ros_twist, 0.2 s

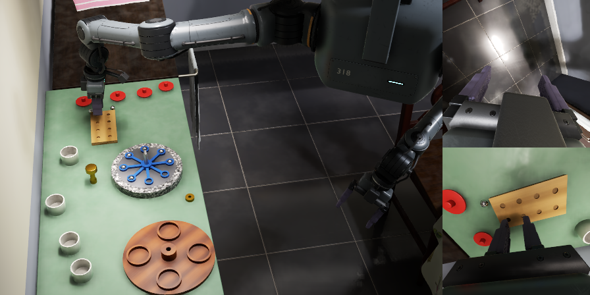R 124 -816 921, 3 -6 -100, 91 41 0, 27. L 161 34 789, 26 -38 -89, -15 -92 35, 94. Base. Camera 1464 86 2193, -69 -25 -68, -34 94 0

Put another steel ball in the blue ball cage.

right_twist: {linear: {x: -0.056, y: -0.144, z: -0.010}, angular: {x: -0.02, y: -0.01, z: 0.00}}
right_gripper: {position: 0.027}
left_twist: {linear: {x: 0.000, y: 0.000, z: 0.000}, angular: {x: 0.00, y: 0.00, z: 0.00}}
left_gripper: {position: 0.094}
cmd_vel: {linear: {x: 0.000, y: 0.000}, angular: {z: 0.00}}
